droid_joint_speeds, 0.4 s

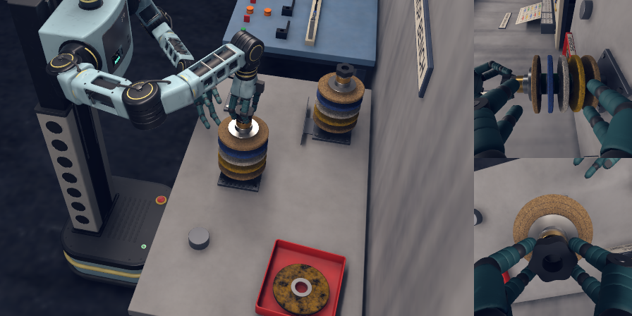R joints 100 30 -88 83 -83 97 156, 522 -124 266, 0 0 -100, 22 98 0, 36, tips 19 -27 130, 19 26 131, -19 27 131, -19 -27 131. L joints 0 39 -44 123 48 -7 -22, 408 -27 156, 56 -83 -5, -3 5 -100, 79, tips 19 48 131, 19 -47 131, -19 -47 131, -19 48 131. Torso joints 694. Base. Camera 702 -1256 1291, -12 68 -73, 98 19 2

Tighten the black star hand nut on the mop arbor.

[-0.01, 0.01, 0.02, 0.01, -0.01, 0.01, -0.51, 0.59, 0.003, -0.044, 0.008, 0.000, 0.062, 0.015, 0.000, 0.065, 0.015, 0.000, -0.066, 0.015, 0.00, 0.00, 0.00, 0.00, 0.00, 0.00, 0.00, 0.29, 0.000, 0.000, 0.000, 0.000, 0.000, 0.000, 0.000, 0.000, 0.000, 0.000, 0.000, 0.000, 0.000, 0.000, 0.000, 0.000]
